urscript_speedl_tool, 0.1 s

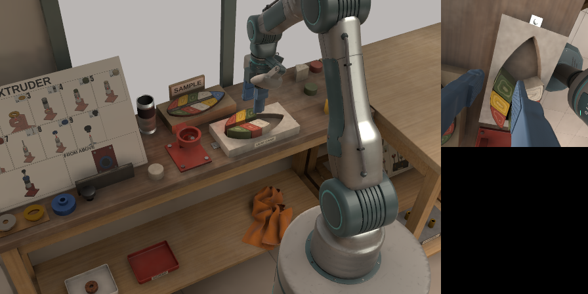R 125 967 1181, -1 100 -8, 46 -7 -89, 48. Base. Camera 1049, 1 69 72, 100 -2 0

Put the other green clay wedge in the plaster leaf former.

speedl(in_tool([0.169, -0.091, -0.032, 0.03, 0.03, -0.09]), a=5)
rq_move(133)
set_base([0.000, 0.000, 0.00])
